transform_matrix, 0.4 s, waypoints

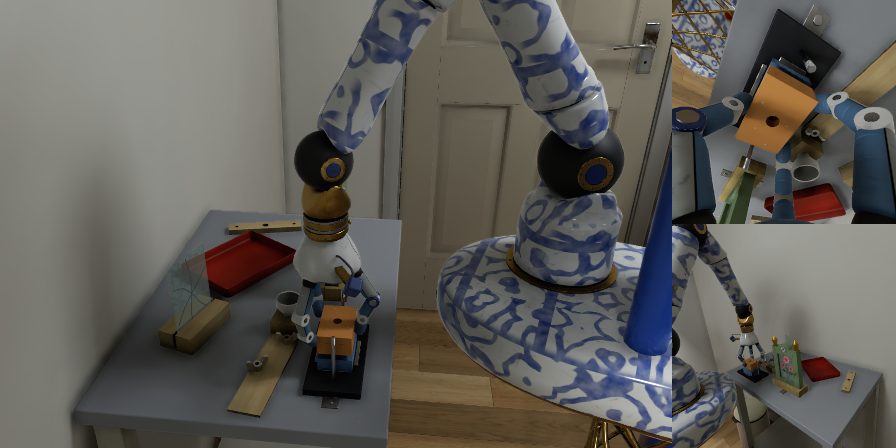R 345 214 65, -1 -1 -100, 96 29 -2, 63, tips 0 -42 147, 33 18 146, -33 18 147. Base. Camera 29 888 608, 37 -81 -46, -91 -41 0
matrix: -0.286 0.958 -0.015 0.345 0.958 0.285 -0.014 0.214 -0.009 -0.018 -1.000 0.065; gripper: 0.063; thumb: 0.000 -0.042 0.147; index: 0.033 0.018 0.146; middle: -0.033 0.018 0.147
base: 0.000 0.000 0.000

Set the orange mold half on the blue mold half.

matrix: -0.286 0.958 -0.015 0.345 0.958 0.286 -0.014 0.214 -0.009 -0.019 -1.000 0.057; gripper: 0.046; thumb: 0.000 -0.029 0.144; index: 0.021 0.012 0.143; middle: -0.022 0.011 0.144
